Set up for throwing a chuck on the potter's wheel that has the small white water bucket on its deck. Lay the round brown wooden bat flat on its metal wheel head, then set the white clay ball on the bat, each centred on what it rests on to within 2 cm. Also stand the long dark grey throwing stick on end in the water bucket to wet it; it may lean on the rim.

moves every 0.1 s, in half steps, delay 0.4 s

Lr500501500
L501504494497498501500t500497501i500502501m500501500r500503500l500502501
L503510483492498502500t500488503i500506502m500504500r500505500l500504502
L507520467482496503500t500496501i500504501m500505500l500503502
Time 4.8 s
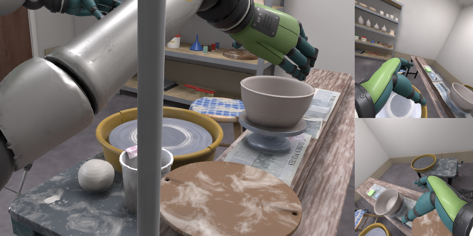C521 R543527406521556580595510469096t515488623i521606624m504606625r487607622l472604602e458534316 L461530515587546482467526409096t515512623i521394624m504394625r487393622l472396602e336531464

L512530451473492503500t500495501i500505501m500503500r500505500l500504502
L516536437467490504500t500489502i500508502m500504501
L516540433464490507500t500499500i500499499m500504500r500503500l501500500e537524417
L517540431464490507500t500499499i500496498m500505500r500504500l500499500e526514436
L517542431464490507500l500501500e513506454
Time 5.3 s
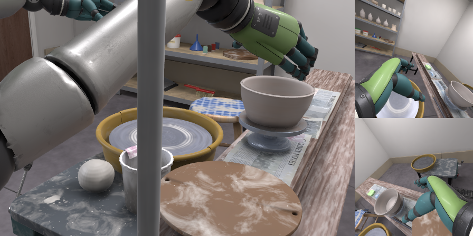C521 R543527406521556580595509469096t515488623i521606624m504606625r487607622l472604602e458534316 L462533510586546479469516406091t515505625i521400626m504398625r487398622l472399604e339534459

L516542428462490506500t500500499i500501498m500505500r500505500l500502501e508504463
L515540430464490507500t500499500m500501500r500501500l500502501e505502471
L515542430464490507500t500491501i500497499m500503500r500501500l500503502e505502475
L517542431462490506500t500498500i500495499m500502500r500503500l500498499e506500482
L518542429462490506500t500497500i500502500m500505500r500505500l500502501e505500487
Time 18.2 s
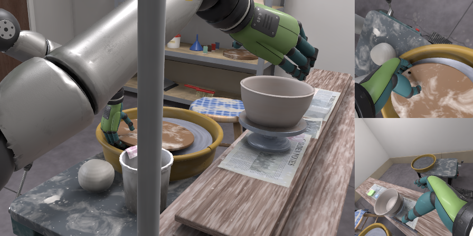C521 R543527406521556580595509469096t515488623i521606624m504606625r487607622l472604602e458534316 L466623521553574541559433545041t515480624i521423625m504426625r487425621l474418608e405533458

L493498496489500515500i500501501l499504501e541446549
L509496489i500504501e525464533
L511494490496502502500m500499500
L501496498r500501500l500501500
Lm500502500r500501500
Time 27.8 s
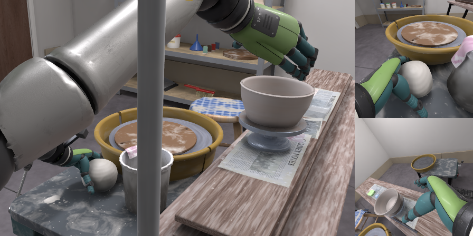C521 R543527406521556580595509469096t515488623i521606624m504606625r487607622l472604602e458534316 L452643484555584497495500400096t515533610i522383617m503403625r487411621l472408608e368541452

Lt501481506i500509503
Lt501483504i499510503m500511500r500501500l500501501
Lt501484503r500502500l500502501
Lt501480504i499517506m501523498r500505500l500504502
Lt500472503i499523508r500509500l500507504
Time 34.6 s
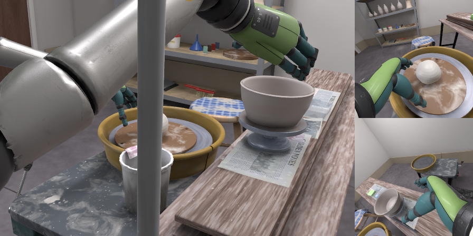C521 R543527406520556580595510469096t515488623i521606624m504606625r487607622l472604602e458534316 L467607524546588507481518403096t515514622i521391622m504390623r488392621l472395601e366536470

L502500501500500500500
hold
hold
Li501500500
Lr500508501l500502501
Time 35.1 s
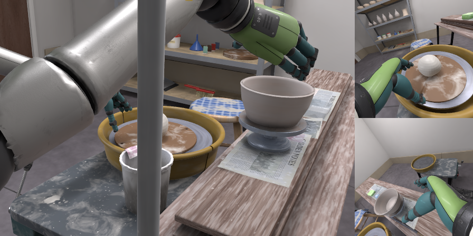C521 R543527406521556580595510469096t515488623i521606624m504606625r487607622l472604602e458534316 L463609521545588510476524406096t515509624i520396625m504393625r488393621l472396602e361537468

Li502500500m501501500r500537497l502521507
Li502500500m502501500r501563471l505552498
Lr502555451l507563472
Lr502530452l504542454
Lr500505473l502515462
Lr501500492l500499482
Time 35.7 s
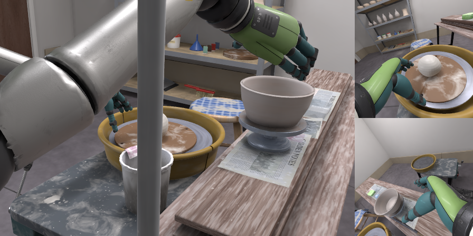C521 R543527406521556580595510469096t515488623i521606624m504606625r487607622l472604602e458534316 L463609521546588510476523406096t515512623i522395624m504393625r488405623l472401605e362537468

Lr500500498l501500494
Lt500497501i501502501m500503501r501500498l501500496
L500506500l500500498
L500516500t500495501i500505501m500504500r500500497l500500499
L500524500t500494502m500501500l500500499
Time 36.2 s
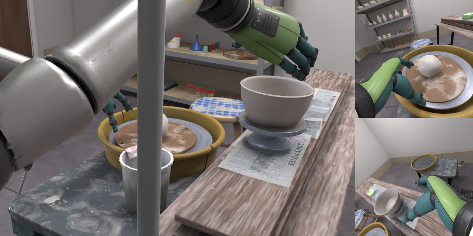C521 R543527406521556580595510469096t515488623i521606624m504606625r487607622l472604602e458534316 L463609521546588510476523406096t515512623i523395624m506394625r489460570l478461564e362537468

L499530502t500486503i499506502m500505501r500500497l500500497
L497532501t500496500i500503500m500504500r500500499l500500499
L497532501i500504500m500504500
L500532500t500503498i500501499m500503499l500500501
L501530503t500500499i500502499m500504500
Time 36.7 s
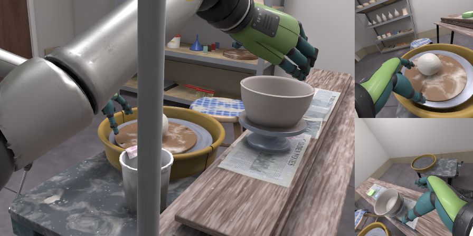C521 R543527406521556580595509469096t515488623i521606624m504606625r487607622l472604602e458534316 L463612521546588510476523406093t515507624i524400626m506398625r490460567l479461560e363537466

L499528502t500495501i500502500
L500526500t500483501i500508501m500509500r500499498l501500498
L502522501t499500500i500501500m500501500r500500501l501500501
L503518502r500500501
L504514505t500509499
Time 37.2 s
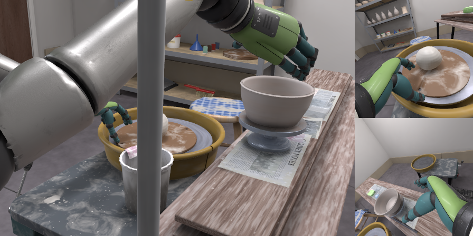C521 R543527406521556580595509469096t515488623i521606624m504606625r487607622l472604602e458534316 L463621521546588510476524406083t515502624i523404626m506403625r490460566l478461559e370539463

L509506508
L513504510
L514502513
L515502514
L515502514t500493501
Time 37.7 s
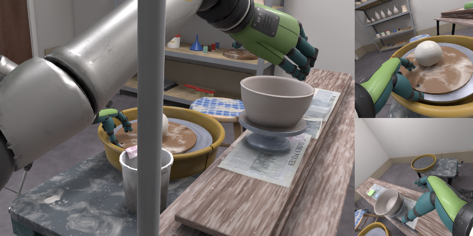C521 R543527406521556580595509469096t515488623i521606624m504606625r487607622l472604602e458534316 L463626522546588510476524406078t515500625i523407626m506406625r490460566l479461560e375539462

L515502514t500489501
L515502514t499488502
L512500512t499487501
L509500508t499487501
Lt499486501
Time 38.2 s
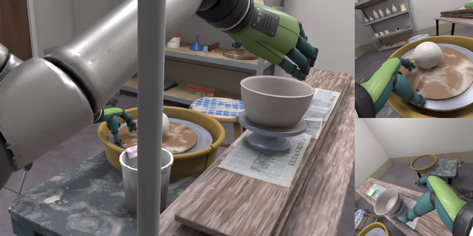C521 R543527406521556580595509469096t515488623i521606624m504606625r487607622l472604602e458534316 L467626525546589509475522406088t515509623i523406625m506406625r490460566l479461560e381537465

L501500503t498487501
Lt498488501
Lt498488501
L499498502
L496494500t498487501
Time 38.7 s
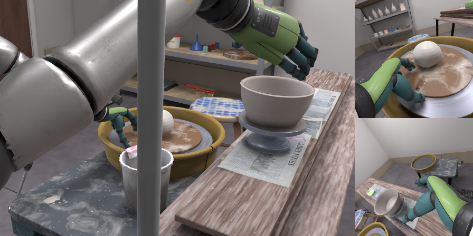C521 R543527406521556580595509469096t515488623i521606624m504606625r487607622l472604602e458534316 L470627527546589508475522406082t516503624i523406625m506406625r490460566l479461560e385536467

L493482496
L488460493e443510490
L481440489e421508496
L474422480t501506500e406502506
L477410475t501508500i500501500m500501500e407494513
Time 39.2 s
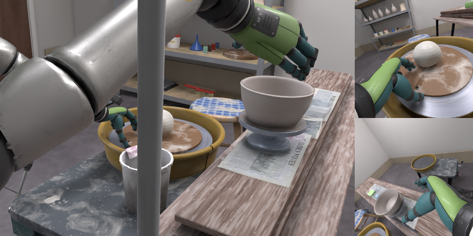C521 R543527406521556580595510469096t515488623i521606624m504606625r487607622l472604602e458534316 L469626526545589509475522406077t513498624i523406625m506406625r490460566l479461560e384536466

L489416468503506499500t501508500e425488517
L506432462506514501500t501503500i500502500m500502500
L533458455510522503500
L554478448512528503500t500499500i500503500m500503500
L566490446514534504500t500497500r500500499l500500499
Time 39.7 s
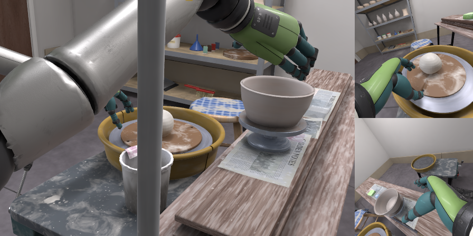C521 R543527406520556580595510469096t515488623i521606624m504606625r487607622l472604602e458534316 L464607522546588511476524406075t514496625i523407625m506406625r490460566l479461560e364537466

L565494445516534505500t501488500i500506500m500506499r500500497l500500498
L566494443517534503500t500498500i500502500m500502500r500500499l500500499e534500508
L563494440520534502500t500494500i500505500m500505500r500500499e534498508
L559494442520534502500t499503499i501500500m501500500r500500502l500500501e535498507
L558492441520534502500t500501499i501501500m500501500r500500501
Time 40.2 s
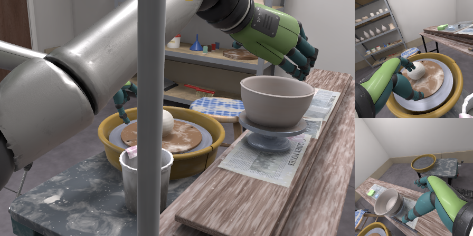C521 R543527406521556580595509469096t515488623i521606624m504606625r487607622l472604602e458534316 L476598509545589509453532418072t515496625i523410625m506409625r490460566l479461559e362536469

L555492442520534502500
L552492442520534502500t500499500
L548492442520532502500t500494500i499503500m500503500r500500499
L546492441521532500500t500498500r499500500
L543492442521532500500t500496500
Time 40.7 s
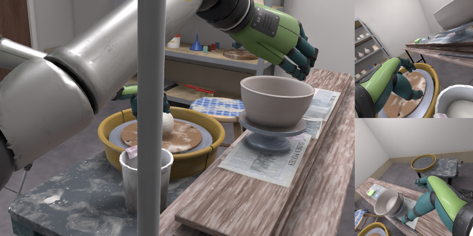C521 R543527406521556580595509469096t515488623i521606624m504606625r487607622l472604602e458534316 L492597493546588511430544443064t515493624i524414625m506413625r490460566l479461559e371536470

L542492444522532501500t500491500i500504500m500504500r500499498l500500498e533492510
L539490444522532501500t500498500i500501500m500501500r501500500l501500500
L535492444523532500500i501502500m500502500r500500501l500500501
L532492445522532499500t500504500
L531494446522532499500t500501500m501500500
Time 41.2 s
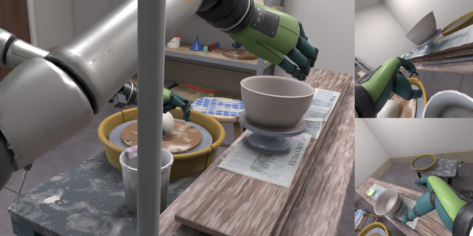C521 R543527406521556580595509469096t515488623i521606624m504606625r487607622l472604602e458534316 L505595477548586514417550476058t515489624i523416625m506416625r490460566l479461559e380536470

L529494450523530500500i500501500m500502500
L526496451522528499500
L522508458520526498500
L523520465515520497500
L518532478509510501500
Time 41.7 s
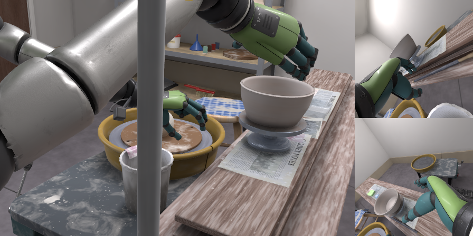C521 R543527406521556580595509469096t515488623i521606624m504606625r487607622l472604602e458534316 L514592462554583517416552513054t515487624i524419625m506418625r490460566l478461560e389534470

L513542486503504502500
L510542492502502501500
L505538491
L505526496e526492471
hold
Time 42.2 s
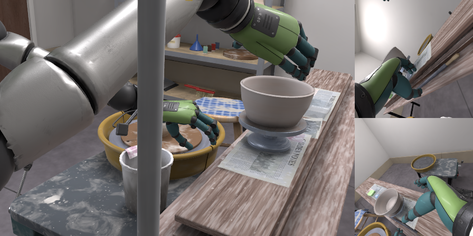C521 R543527406521556580595509469096t515488623i521606624m504606625r487607622l472604602e458534316 L520597453557580519420549535052t515487624i524419625m506420625r490460566l478461560e396536458

L503502499
hold
hold
hold
Le497500517
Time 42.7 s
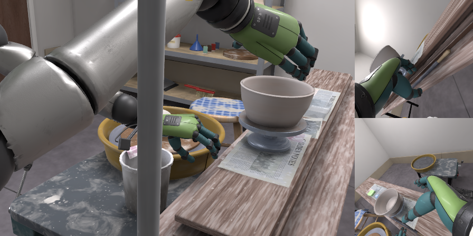C521 R543527406521556580595509469096t515488623i521606624m504606625r487607622l472604602e458534316 L522604452557580519420549536052t515487624i524419625m506420625r490460566l478461560e402536443

Le496498527
Le497498529
Le498498524
Le499498522
hold
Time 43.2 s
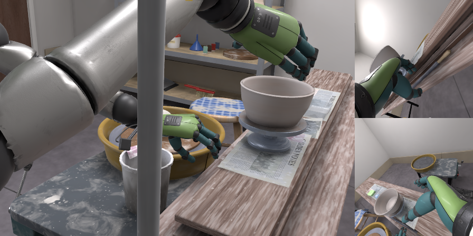C521 R543527406521556580595510469096t515488623i521606624m504606625r487607622l472604602e458534316 L522604452557580519420549535052t515487624i524419625m506420625r490460566l478461560e403536444

Le501496519
L500500500
Le501496519
L500498500498500499500
Le503496515
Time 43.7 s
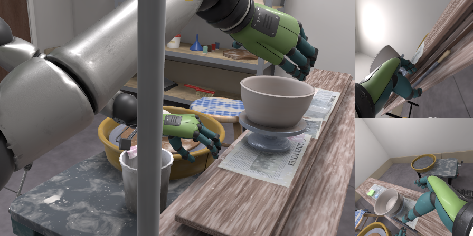C521 R543527406521556580595509469096t515488623i521606624m504606625r487607622l472604602e458534316 L522604452557580519420549535052t515487624i524419625m506420625r490460566l478461560e402535450

hold
Le504494516
hold
Le504494516
hold
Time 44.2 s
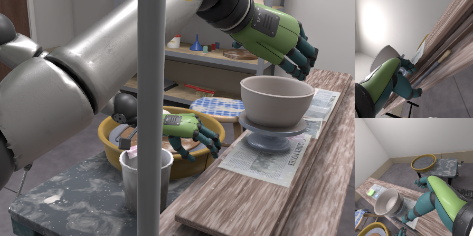C521 R543527406521556580595509469096t515488623i521606624m504606625r487607622l472604602e458534316 L522604452558579519420549535052t515487624i524419625m506420625r490460566l478461560e402535454

Le505494515
L501500498e508492518
Le508492518
Le506492517
Le508490518
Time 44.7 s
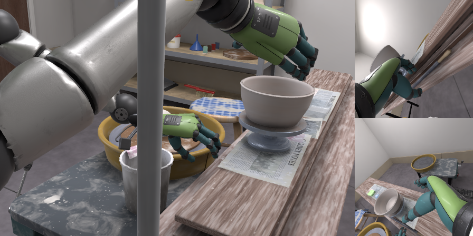C521 R543527406521556580595510469096t515488623i521606624m504606625r487607622l472604602e458534316 L522604452558580519420549535052t515487624i524419625m506420625r490460566l478461560e403533458

Le511488520
L502508497
L505520491
L509532484
L513536482
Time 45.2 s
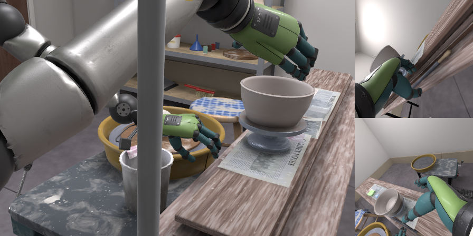C521 R543527406521556580595509469096t515488623i521606624m504606625r487607622l472604602e458534316 L522604452558579519421549535052t515487624i524419625m506420625r490460566l478461560e405531463

L516528481
L518514485
L515504490
L510502494
L507500495
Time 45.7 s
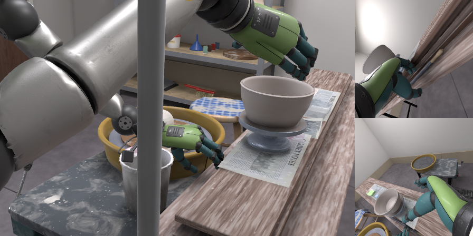C521 R543527406521556580595509469096t515488623i521606624m504606625r487607622l472604602e458534316 L524610449558579519421549535052t515487624i524419625m506420625r490460566l478461560e414527459

Lm501497500
Lm501496501
Lt501496501
L505498496500500500500t501497501i500498500m501493501
L504498498501500503500t502498501i500497500m501492501
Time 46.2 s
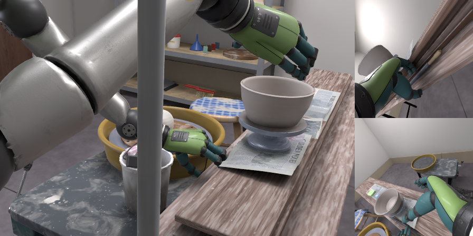C521 R543527406521556580595509469096t515488623i521606624m504606625r487607622l472604602e458534316 L526612447558579519420549535053t514489624i524420625m506423625r490460566l478461560e422524451

L504498500502500504500t502497500m501491501
L504498505503500506500t502501500i499494500m501488500
L503496506502500508500t501499499i499496500m500489500
L504496509502500508500t500505500i500494500m500484500
L504496509504500509500t499502500i501500500m500488500
L503494511504500509500t499507500i501496500m500483499
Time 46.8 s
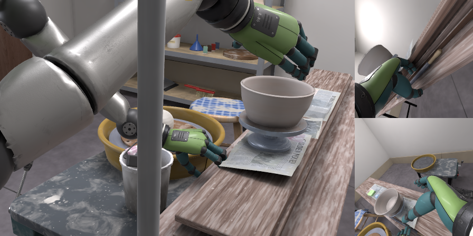C521 R543527406521556580595509469096t515488623i521606624m504606625r487607622l472604602e458534316 L526612448556580520420548535054t516488625i524418625m507421625r490460566l478461560e421525452

L503494511504500509500t499502500i500501500m499487499
L503496511504500509500t499507500i500495500m499483499e499498513
L504496509502500508500t500503500i500498500m499487499e500496512
L506496510502500508500t500506500i500494500m499485498
L504496509503500506500
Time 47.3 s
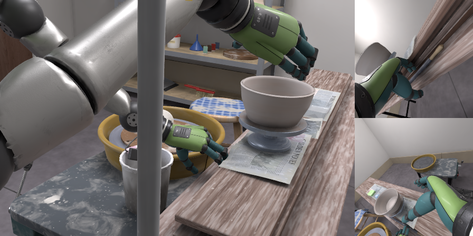C521 R543527406521556580595509469096t515488623i521606624m504606625r487607622l472604602e458534316 L525612451550584523416540537067t515493625i524412626m507411625r490460566l478461560e418526457

L504502505503500506500
L506508501
L508510498501500503500m499494500
L508510498m500495500
L506510497m501497500
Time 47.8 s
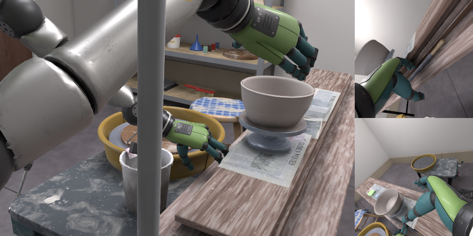C521 R543527406521556580595509469096t515488623i521606624m504606625r487607622l472604602e458534316 L525612454544586525414534538081t515500625i524406626m506401624r490460566l478461560e417526459

L506508497m502498500
L505508496m502498500
L503508495t500501500i500501500
Lt500497500m501504500
L505498496m501506500
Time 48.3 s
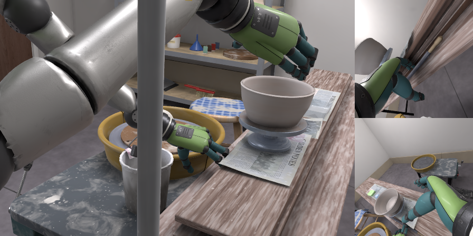C521 R543527406521556580595509469096t515488623i521606624m504606625r487607622l472604602e458534316 L525614455544586525413533538083t515501625i524404625m505401625r490460566l478461560e422523457

Lm501505500
L504498498t500497500m500505500
L504498498t500497500m500505500
Lm500505500
L504500498t500497500m500505500
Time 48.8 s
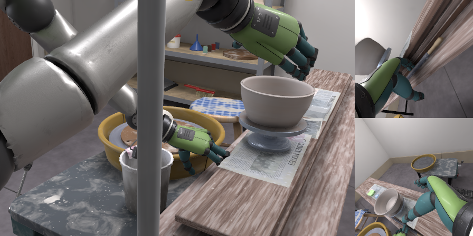C521 R543527406521556580595509469096t515488623i521606624m504606625r487607622l472604602e458534316 L526615454543586525413532538077t515498625i524405625m506407625r490460566l478461560e425521453

L504500498t500496500m500505500
L503498499t500492500m500505500
L503498499t500496500m500505500
L503500499t500493500m500505500
L503500499t500497500m501500500
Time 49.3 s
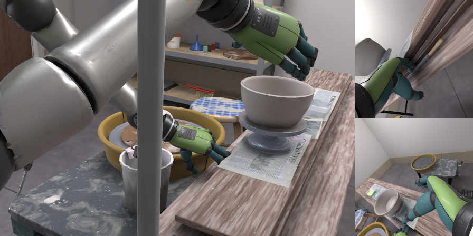C521 R543527406521556580595509469096t515488623i521606624m504606625r487607622l472604602e458534316 L527614454543586525413532538070t515495625i524405625m506414626r490460566l478461560e426521452

L501500498501500503500t500493500
L501498498501500505500t500499499i500503500m500503499r500500499l501500499
L501496498500500512500t500496499i500505500m500505499r500500497l501500497
L500494496499502518500t500497499i500507500m500506499
L498496496497504517500t500496500m500504500r500500497l501500497
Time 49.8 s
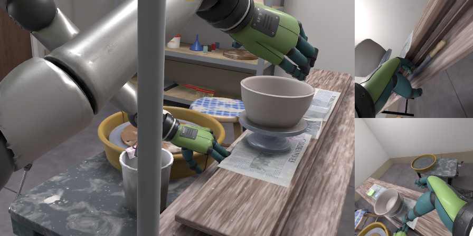C521 R543527406521556580595509469096t515488623i521606624m504606625r487607622l472604602e458534316 L527614454543586525413532538059t515487625i524406625m506419626r490460566l478461560e426520452

L498496496494504515500t500496500i500505500m500504500r500500497l501500497
L497498498496502511500t500496500i500504500m500503500r500500497
Lt500496500i500504500m500504500r500500497l500500498
L500500500499500502500t500496500i500504500m500503500r500499497l500499498
L500500500t500496500i500504500m500504500
